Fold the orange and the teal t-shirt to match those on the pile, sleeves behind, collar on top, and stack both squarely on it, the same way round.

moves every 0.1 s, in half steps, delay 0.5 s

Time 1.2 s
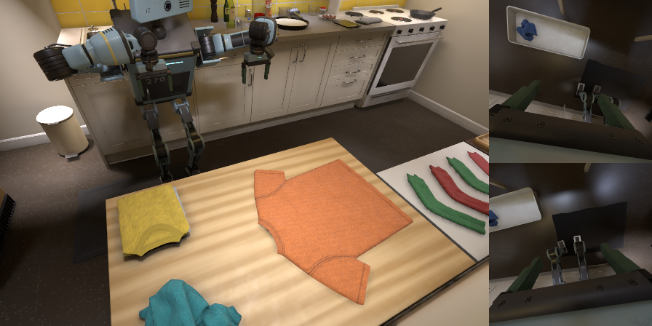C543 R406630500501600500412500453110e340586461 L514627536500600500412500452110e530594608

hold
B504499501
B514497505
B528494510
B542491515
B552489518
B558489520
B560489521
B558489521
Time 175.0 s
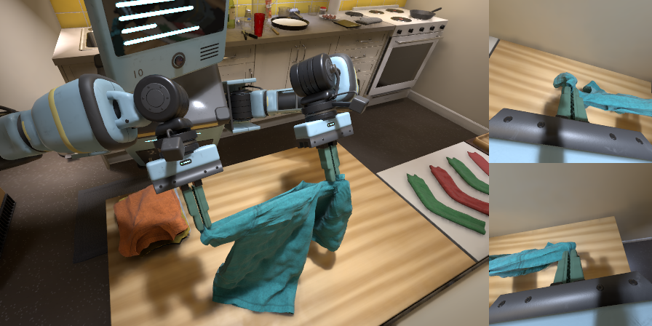C543 R483594311530579446412501452003e392571337 L548594343528579446412499453003e575588426

R500500487497498499500 L490498503505492515500
R500500485 L488496502503490516500
R500500485498498501500 L484496503504490518500
R500500487 L484494503504490518500e495488497
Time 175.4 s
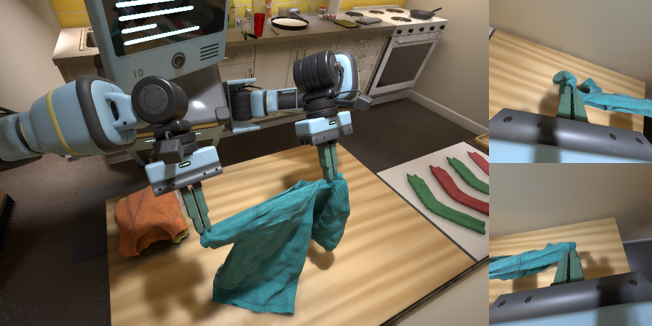C543 R484593310531578446413501451003e392571337 L547593344523582448414493450003e574587425

R500500487497498499500 L484494503504488520500e495488497
R502500487497496499500 L482494504504486520500
R501498485 L480494504504486520500
R504496486499498498500 L480492502502486520500
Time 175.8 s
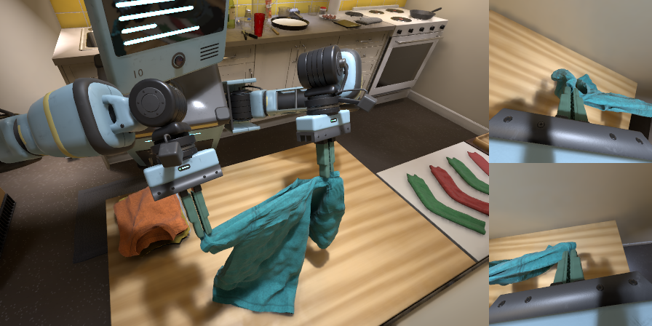C543 R484593307532577445413501450003e392572336 L544592344517586451419484444003e574587423

R505496488497496499500 L480490504503484522500
R505496488497496499500 L478490505503482522500
R505496488497496499500 L478490503505482522500
R507496487497496499500 L476490503505482522500
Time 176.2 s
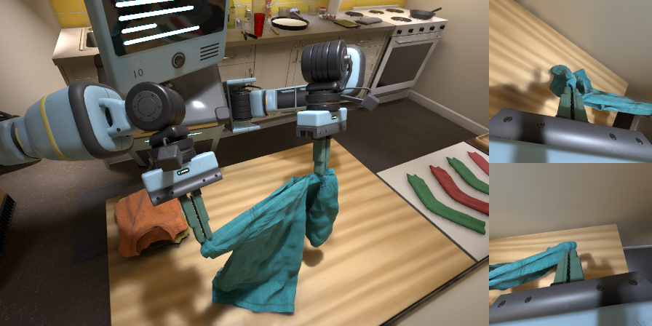C543 R485593305534577445415500448003e391573336 L541591345508589454427474437003e573585423

R507496487497496499500 L476490503505482522500
R507494487497496499500 L477488505505480522500
R507494487497496497500 L474488504505480522500
R507494487497494497500 L472488505505480522500
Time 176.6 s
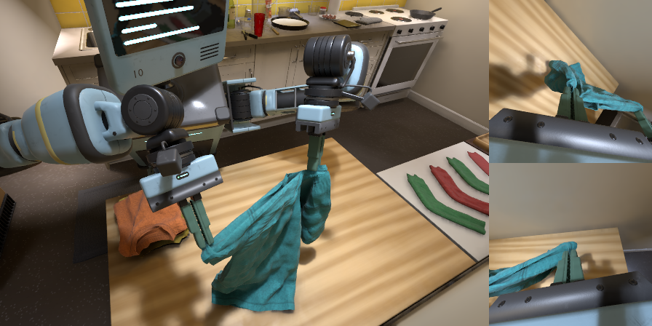C543 R486592302536576445416501446003e392573336 L536589346500590457440465428003e572584421

R505494488497494497500 L472488505507480523500
R507492487497494499500 L470486503509480522500
R511492488497496499500 L468486504510480524500
R512492490497496497500 L466484505510478524500
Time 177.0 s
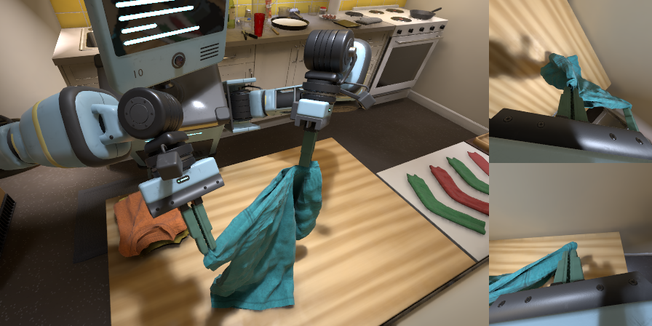C543 R487591299538574445418500443003e392574336 L531587347491591459457459419003e571583420

R513492489497494497500 L463484503512478525500
R513490489497494497500 L461484502515480527500
R516490491497494497500 L461484502513482529500e494492495
R518490492495494497500 L459482504513482529500
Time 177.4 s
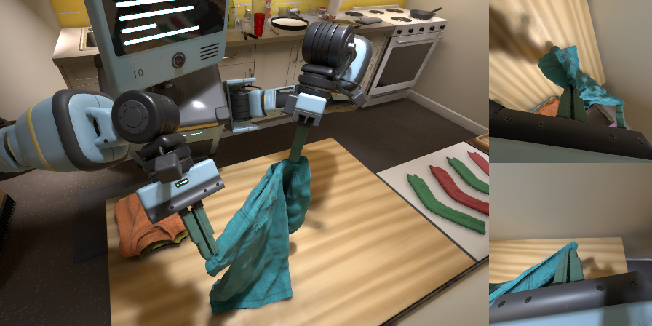C543 R488589297542573445420500440003e392575335 L525584348482591462477459412003e570582418

R519490494495494497500 L459480504513484529500
R518488492497494497500 L459480503512486530500
R518488492497494497500 L459480503510486531500
R519488494497494497500 L459480503510488531500
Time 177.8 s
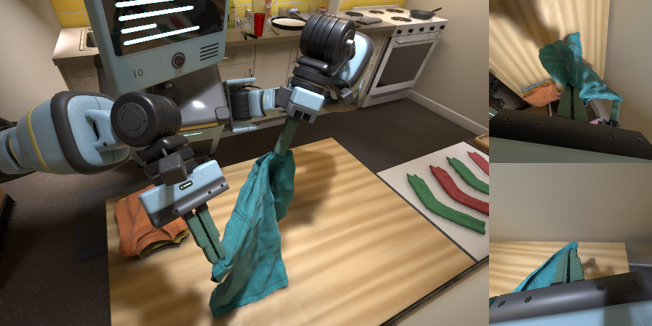C543 R491588294545570445422501437003e394575335 L517580348470589467499465406003e568580415

R518486496497494497500 L461478504509490529500
R518486496497494497500 L465476503507492527500
R516486499497494497500 L467476502504492526500
R517486501497494497500 L469478501503492524500
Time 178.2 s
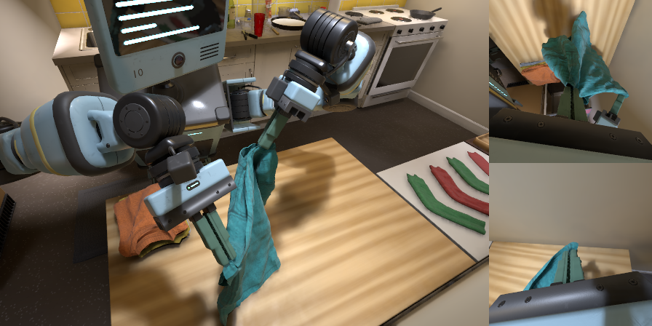C543 R495585293549568446425501433003e396575336 L508576349454584471516475404003e567579414

R515484500497494497500 L471476503503494522500
R513484500497496497500 L473474502500496521500
R511484501497496499500 L478474503500496519500
R511484503497494499500 L480474502499496517500
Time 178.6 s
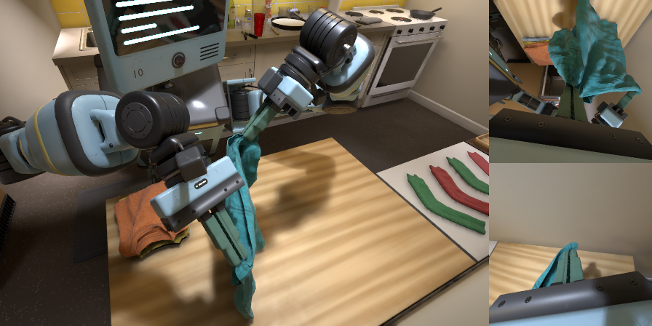C543 R499583292553566446428501430003e399575336 L500572349440574471527486405003e567580413

R513482502497494497500 L480472502499496517500
R513482502497496497500 L480470502499496515500e499494504
R511482503497496497500 L482470502499496515500e497488503
R511480503 L482468502498498513500
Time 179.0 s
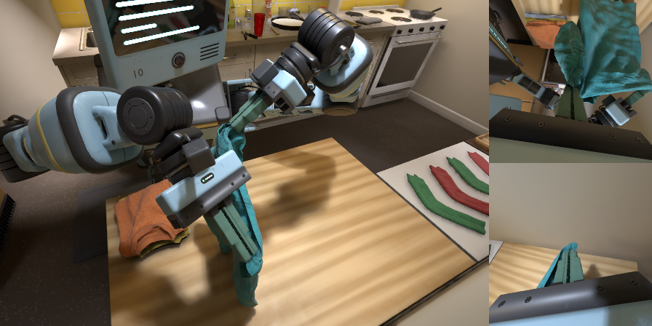C543 R502579292556564447431501428003e402575337 L494566350430564469533492406003e567582413

R511480503499496498500 L484468501500498513500
R511482503499496498500 L484468503500498513500
R511482503497496497500 L486470502497498511500
R509480503497496497500 L486470502497498509500
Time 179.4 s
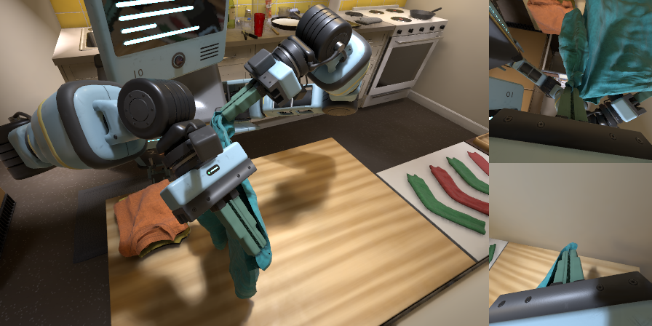C543 R505576292559562448434500425003e404574339 L490560350424556467537495407003e567581413

R509482503 L488470502499500509500
R509482501499498498500 L488470502499500509500
R509484503497496499500 L490472501498500507500
R509484503 L492472501498500507500
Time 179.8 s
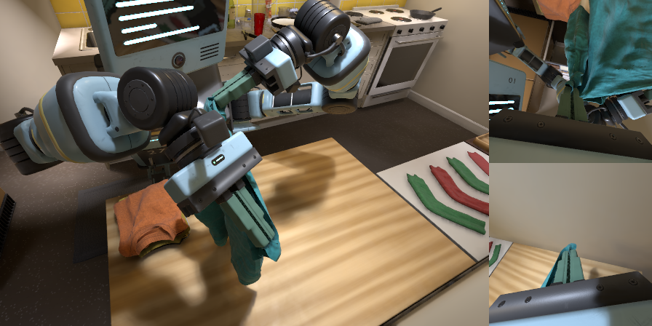C543 R507572293561560449436501423002e406573340 L486554351420548465539498408003e567580413

R509484503497498499500 L492474501498500507500
R507486502499498498500 L492476502498500507500
R507488502499498498500 L492478502
R506490500 L494480502499502504500
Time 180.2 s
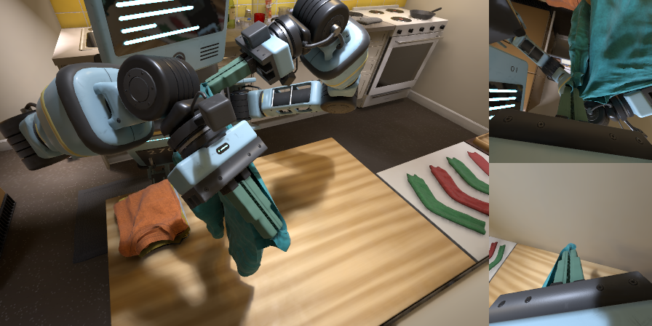C543 R509568294564559450438501422003e409572342 L484547351417543464540499408003e565579412

R504494501497500499500 L497488503
L499494503
hold
R501502496500500500500
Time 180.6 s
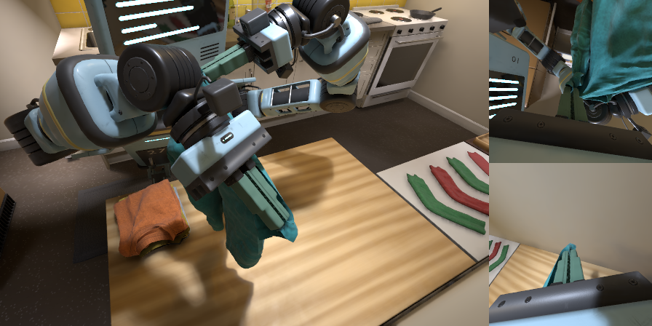C543 R511564295565558451440501420003e411570344 L482542351415538463540500408003e564577411

L499500503
hold
hold
hold
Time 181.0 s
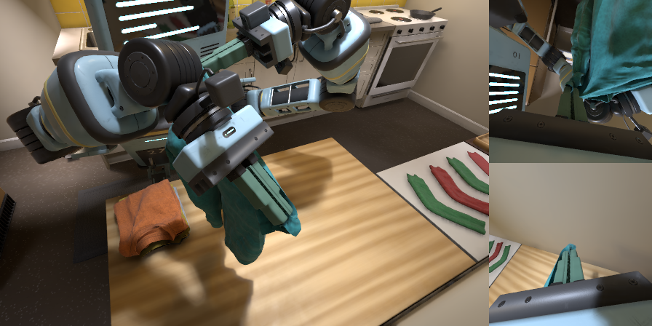C543 R511563295566557451440500420003e412570344 L482540351415537463540500408003e563576410

R497502497 L496500501 B500500501
R494502494 L494500500 B500500502
R489502491500504500500 L491500499500504500500 B500500504
R487502492 L491498497 B500500506
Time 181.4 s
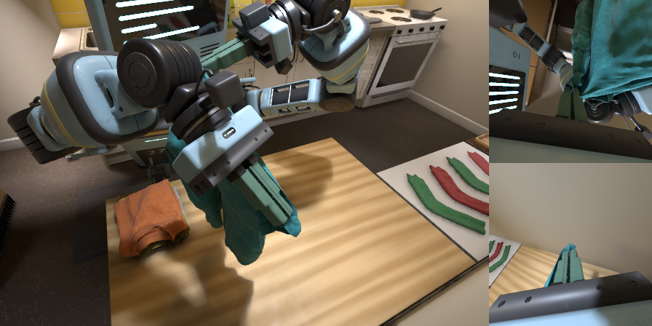C543 R511563295566557452440501420003e412570345 L482540351415537463540500408003e563576410

R484502490498504501500 L489498497498504501500 B500500508
R479502488498504501500 L486500496498506501500 B500500509
R474502485500506500500 L484500495500506500500 B500500511
R471502482500506500500 L481500493500506500500 B500500513
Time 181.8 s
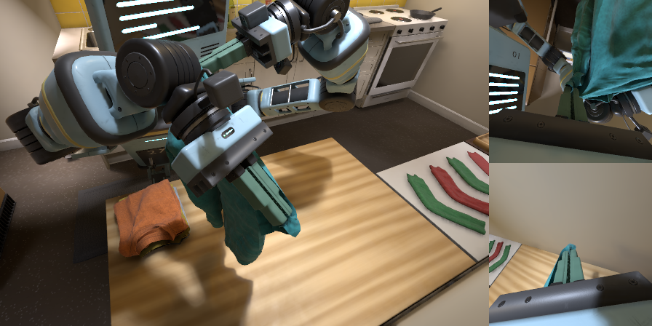C543 R511563295566557452441501420003e411570344 L481540351415537463540500408003e563576410

R469502481500506500500 L479500492500506500500 B500500514
R467504481500508500500 L476500491500508500500e485490486 B500500515
R462504479498508501500 L474500491500508500500e484492484 B500500516
R460502479498508501500 L472500490500508500500e483496478 B500501518
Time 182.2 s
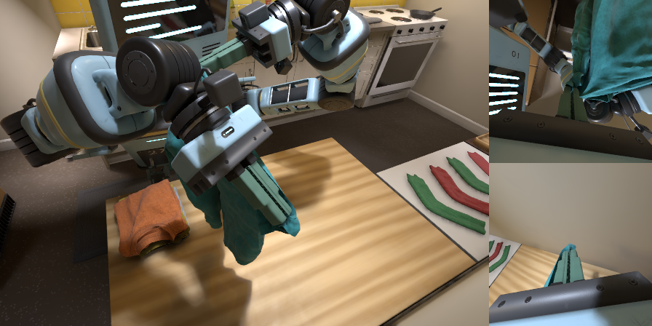C543 R511563295566557451440501420003e411570342 L481540351415537464539500408003e563576411

R457502476500508500500 L471500488498510501500 B500501519
R455502477500510500500 L471500488499510503500 B501500520
R452504473500510500500 L469500487501510502500 B501500521
R449502472500510500500 L464500486500510500500 B500500522
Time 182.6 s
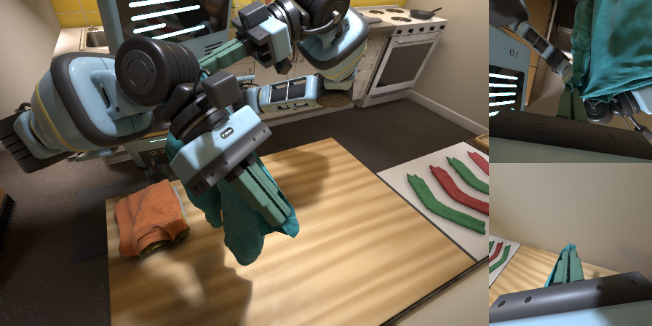C543 R511563295566557451440501420003e410570339 L481540351415538464539500408003e561575413

R449502472500510500500 L465500488500510500500 B500500522
R446502475498510501500 L465498490500510500500 B500500523
R445504471498512501500e455494489 L464498486500512500500 B500501524
R444504469501512502500 L464500484498512501500 B500501525
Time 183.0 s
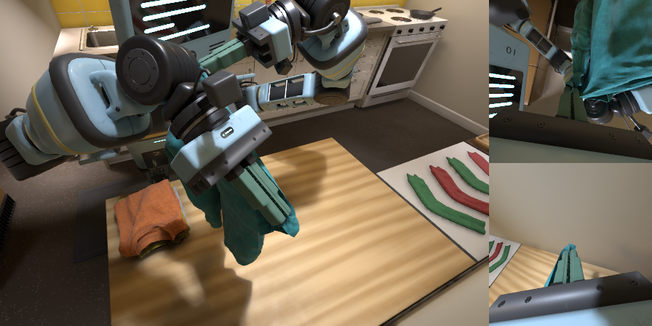C543 R511563295566557451440501420003e409570334 L481540351415537464539500408003e560574415

R445502471500510500500 L462500487498512501500 B501500525
R443504472500510500500 L462500485500512500500 B501500525
R442504468500512500500 L461500483500512500500 B500500524
R442502470500512500500 L462500485500510500500 B500500524
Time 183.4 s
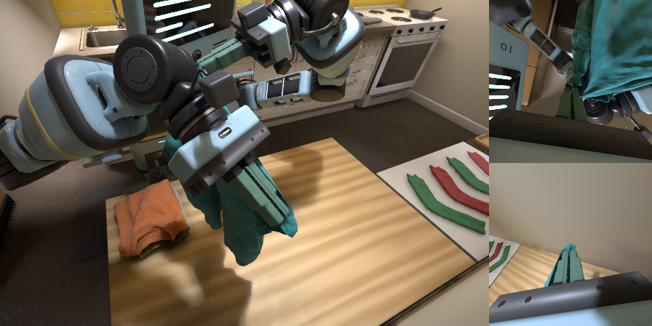C543 R510563295566557451440501420003e408571330 L481540351415538464539500408003e557573417

R443500474498512501500 L462498487501510502500 B500500525
R445502471498512501500 L462498487498512501500e471490474 B500501525
R446504469501510502500 L464500484498512501500 B500501524
R447504473500510500500 L465500488500510500500 B500500523
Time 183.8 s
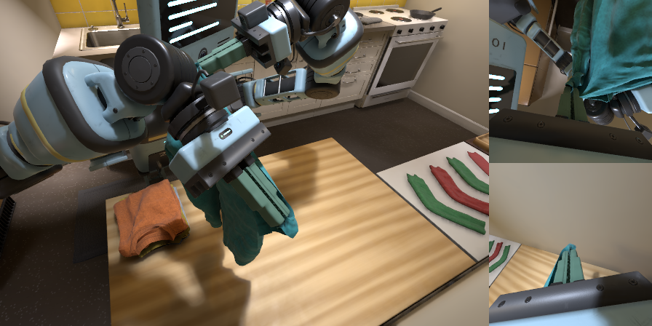C543 R510563295566557451440501420003e407571325 L481540350415538464539500408003e554572420

R448502475500510500500 L465500488500510500500 B500500523
R447504473500510500500 L464500486500510500500 B501500522
R452502473500510500500 L467500487500510500500 B501500521
R454504475498510501500 L471500488500510500500 B500500520
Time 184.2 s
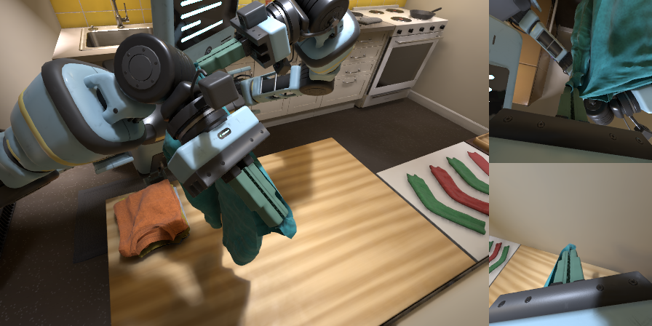C543 R510563295566557451440500420003e408571321 L481540351415537464539500408003e551571423

R457504476498510501500 L472498490498510501500 B500500519
R458502480500508500500 L470498493498510501500 B500500518
R462502479500508500500 L472500490501508502500 B500501517
R464502480500508500500 L476500491501508502500 B500501516
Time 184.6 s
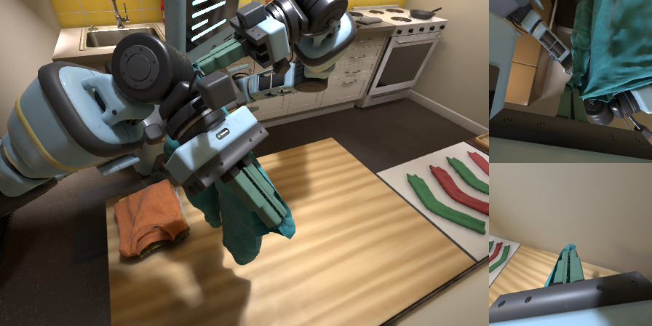C543 R510563294566557451440501420003e408573318 L481540350415538464539500408003e547571425

R467502483500506500500 L479498494500508500500 B500500515
R472502484500506500500 L479498494 B500500513
R474502485498506501500 L481500493500506500500 B500500511
R479502488498506501500 L484500495 B500500509
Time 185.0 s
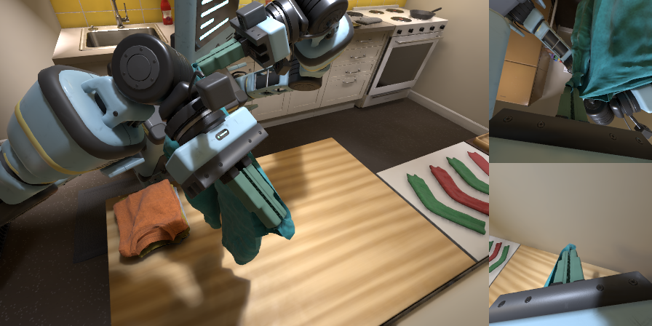C543 R510563294566557451440501420003e409574315 L481540350414537464539500408003e543570426

R482504489 L489500497498504501500 B500500508
R486504490 L489500497498504501500 B500500507
R489502493500502500500 L491500499500504500500 B500500505
R494502494 B500500503
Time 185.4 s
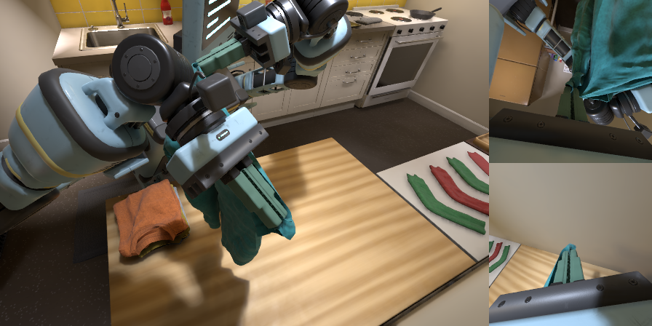C543 R510563294566557451440501420003e410575313 L480540350415538464539500408003e540570428

R496502495500502500500
hold
hold
R500500500500500500500 L500500500500500500500
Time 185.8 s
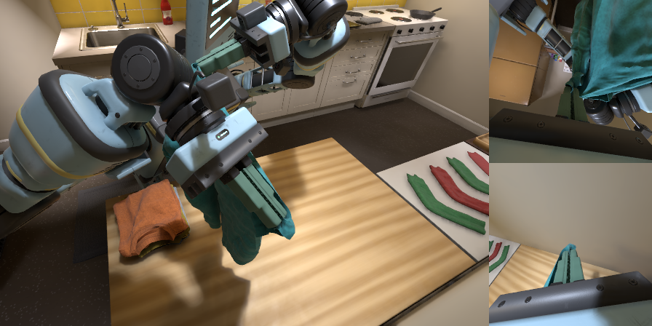C543 R510563295566557451440501420003e411576312 L480540350414537464539500408003e538570428

hold
hold
hold
hold
hold
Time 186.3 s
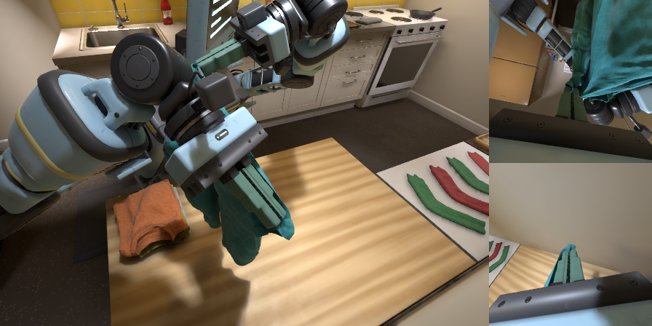C543 R509563294566557451440501420003e411576312 L480540350414537464539500408003e537570428

hold
R502504499 L501502502
R506512500 L508512506
R514520504501500502500e515512495 L516524512e528530502
R519528507501502504500e523518493 L526532515e535536504
R521530508501502504500e522516495 L528536516501500497500e535530510
R519532509 L528538516
R520532510501500504500 L527540519501502496500
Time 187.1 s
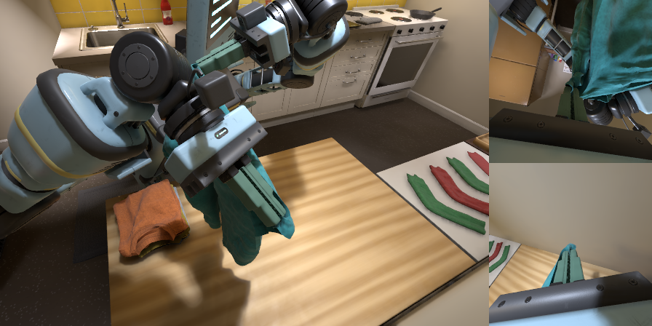C543 R509563295566557451440501420003e411576312 L481541350415538464539500408003e537569428

R524534509501500504500 L531542518501502496500
R526538511501500504500 L533544519503500495500
R527540512501498504500 L536546520503500495500
R528538514503498503500 L536546520505502494500
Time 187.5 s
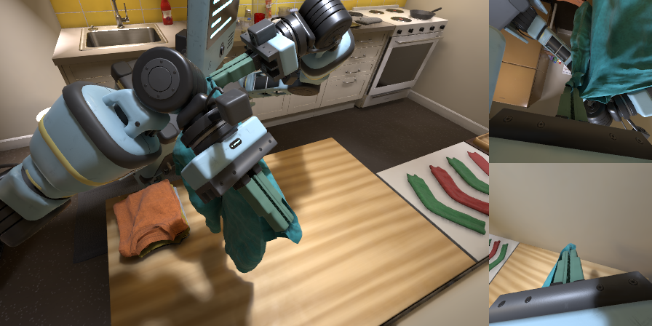C543 R513568296564559451439501420003e414579311 L486548353415539463540500408003e544576430

R530540514503498503500 L536548520504502492500
R530542514501498502500 L538548521503500491500
R532544515501496502500 L541550523505500490500e525512532
R535546516501496502500 L541550523505502490500e522510531
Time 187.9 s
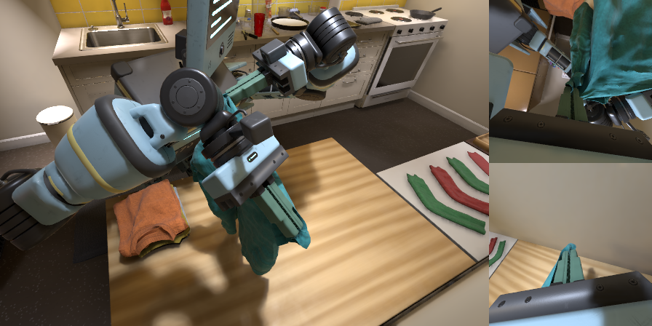C543 R518576299563561452440500420003e418581310 L493557357417542464540500408003e551582434

R535546516503496503500 L541550523505502488500e521518525
R535546516503494503500 L541552525505500488500
R535550518 L546554525505500490500
R537550518501496502500 L548554525505500490500
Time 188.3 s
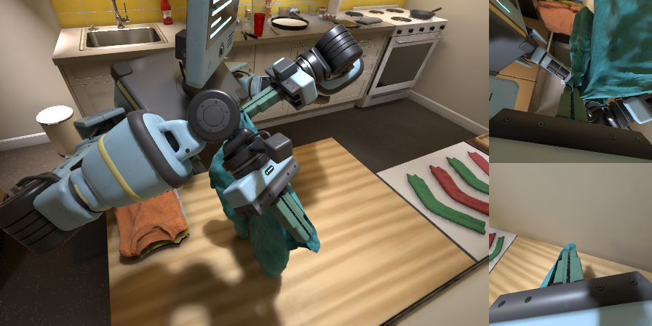C543 R524584302563563454441500419003e422583310 L501567361419548465540500408003e557588439

R538548520501494504500 L548554525505500490500
R537548518503494503500 L548556527505498490500
R538548520503494503500 L549556529505496490500
R538548520501496504500 L551558528505496488500
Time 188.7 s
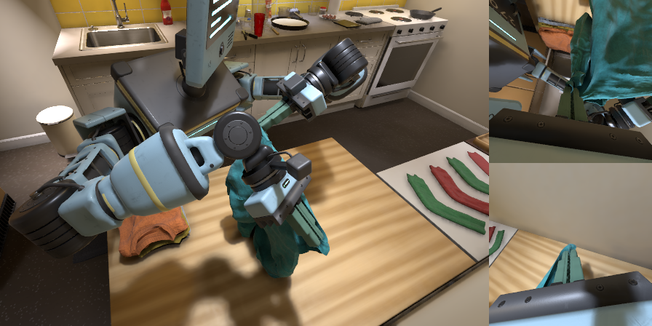C543 R532594306563565458444500417002e427587310 L510578366423555467540500408003e562592446

R538548520502496506500 L551556528505496488500
R538548520504496505500 L551556528505496490500e514512544
R538548520504494505500 L551556528505498490500e512514538
R540548519504494505500 L550558526505498490500
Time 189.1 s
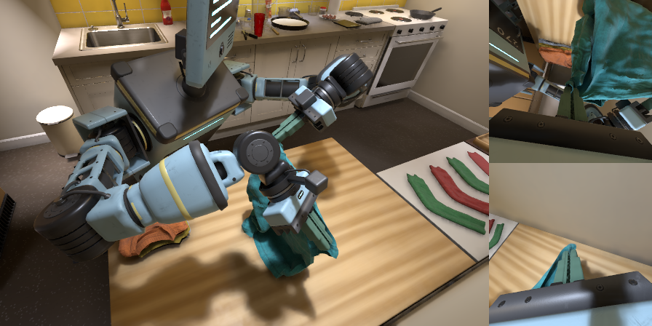C543 R540605310563567461448500415002e433591310 L520590372428562468541500409003e567597453

R540550519502496506500 L550560526507500489500
R540544519502496506500 L548554527507500487500
R538546520502494506500 L548554527507500487500
R536548520503494503500 L548554527507500487500
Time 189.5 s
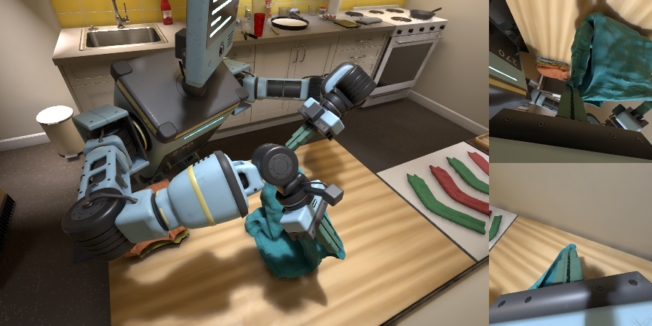C543 R548615315562570465450500413002e441594312 L531602378434568468544500410003e570602462

R535548518503494503500 L548554525507500487500
R537548518501496504500 L546552525505500488500
R537544518501496504500 L546550525505500488500
R536544520501494504500 L546550525507500489500
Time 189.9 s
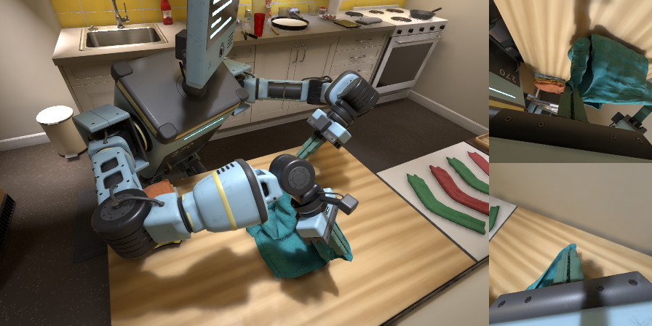C543 R556626319560574469454500411002e449598316 L542615383441575471544500410003e572606468

R535542518501494502500 L545550523507500489500e502504518
R535542516501496502500 L543548522505500490500
R535538516501496504500e530502528 L541546523505500488500
R535536518501496504500 L541546523505500490500
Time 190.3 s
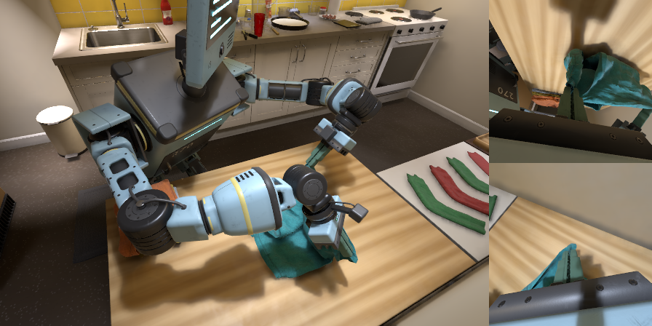C543 R564636323559576472458500409002e456603319 L552626389448581474544500410003e573610474

R535530518501496502500 L541544523505500490500
R535532518501498502500 L538542521505498490500
R535528516501498502500 L536538520504498492500
R533526519501498504500 L535536518504498492500
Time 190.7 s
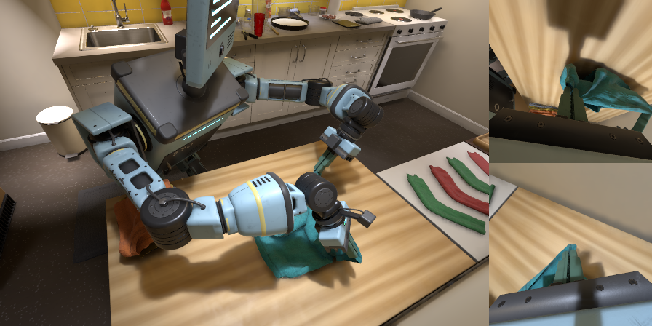C543 R572645327558578476461500408002e463607325 L562637394454586477544500410003e573612478

R533522517501498504500 L533536517504498492500
R532520515501498502500 L531532518504498492500
R530518514 L528530516504498492500
R528516514501498502500 L526528515504498492500
